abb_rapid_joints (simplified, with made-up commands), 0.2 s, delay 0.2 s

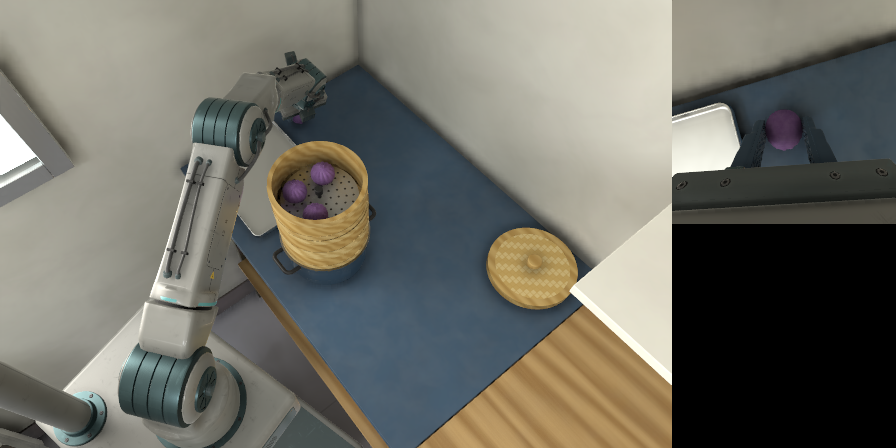R joints -23 63 -4 64 35 37 -65, 725 316 33, 22 39 -90, 88 -48 0, 40. Torso joints 540. Camera 67 -350 1042, 38 34 -86, 59 -81 -5
MoveAbsJ [-22.6,62.6,-4.2,64.2,34.6,37.3,-65.0], v10, fine, tool0;
g_MoveTo 39.7;
Set_torso [539.7];

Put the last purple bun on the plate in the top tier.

MoveAbsJ [-26.0,64.2,-9.4,56.1,25.6,52.3,-64.1], v200, fine, tool0;
g_MoveTo 38.6;
